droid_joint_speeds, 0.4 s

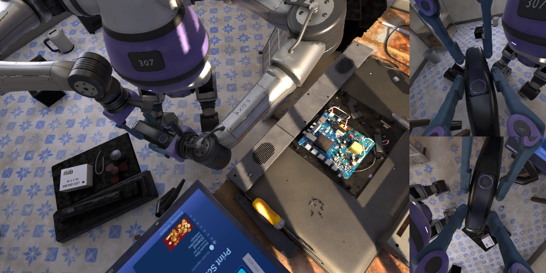R joints 98 16 -93 105 -88 78 -150, 419 23 153, 10 16 -98, 86 -52 0, 42. L joints 101 35 -121 90 -14 61 -101, 446 70 132, -41 -75 -53, -88 48 0, 53. Torso joints 168. Camera 667 251 663, -38 -9 -92, 0 100 -9

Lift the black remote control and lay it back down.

[0.14, 0.35, 0.12, 0.47, 0.17, 0.12, 0.13, 0.49, 0.13, 0.62, -0.19, 0.28, 0.02, -0.60, 0.25, 0.57, 0.000]
